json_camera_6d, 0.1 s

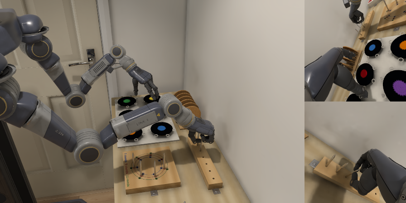R 195 160 971, 12 85 52, 98 -18 7, 0, tips 17 35 106, 19 54 108, 6 44 74, -10 40 65, -22 39 59. L -33 -31 1192, 21 84 51, -79 -16 59, 96, tips 15 12 123, 23 -106 124, 6 -106 125, -10 -40 66, -21 -39 60. Base. Camera 704, -3 -86 -50
{"right": {"position": [0.195, 0.160, 0.971], "rotation": [-0.150, -0.500, 0.853, 0.981, -0.183, 0.065], "gripper": 0.000, "thumb": [0.017, 0.035, 0.106], "index": [0.019, 0.054, 0.108], "middle": [0.006, 0.044, 0.074], "ring": [-0.010, 0.040, 0.065], "little": [-0.022, 0.039, 0.059]}, "left": {"position": [-0.033, -0.031, 1.192], "rotation": [-0.575, 0.527, -0.626, -0.790, -0.156, 0.593], "gripper": 0.096, "thumb": [0.015, 0.012, 0.123], "index": [0.023, -0.106, 0.124], "middle": [0.006, -0.106, 0.125], "ring": [-0.010, -0.040, 0.066], "little": [-0.021, -0.039, 0.060]}, "base": [0.000, 0.000, 0.000]}

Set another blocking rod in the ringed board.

{"right": {"position": [0.195, 0.160, 0.971], "rotation": [-0.150, -0.500, 0.853, 0.981, -0.183, 0.065], "gripper": 0.000, "thumb": [0.018, 0.038, 0.104], "index": [0.020, 0.051, 0.106], "middle": [0.006, 0.044, 0.071], "ring": [-0.010, 0.040, 0.063], "little": [-0.021, 0.039, 0.057]}, "left": {"position": [-0.033, -0.030, 1.192], "rotation": [-0.575, 0.527, -0.626, -0.790, -0.156, 0.593], "gripper": 0.096, "thumb": [0.015, 0.012, 0.123], "index": [0.023, -0.106, 0.124], "middle": [0.006, -0.106, 0.125], "ring": [-0.010, -0.039, 0.067], "little": [-0.021, -0.039, 0.060]}, "base": [0.000, 0.000, 0.000]}
